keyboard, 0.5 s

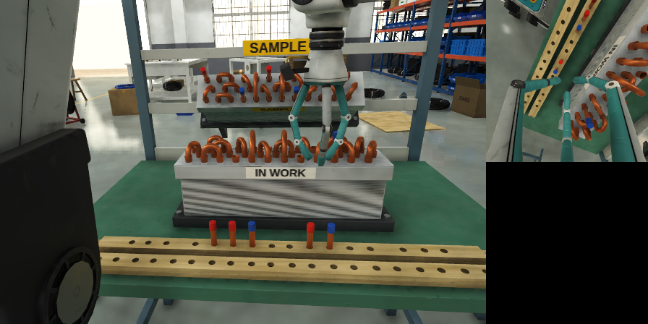R 147 219 584, 0 100 0, 9 0 100, 30, tips 0 -22 199, 19 11 199, -18 11 199. Base. Camera 405, -1 36 93, 100 3 0

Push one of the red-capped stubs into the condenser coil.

> a12 f88 s23 x1
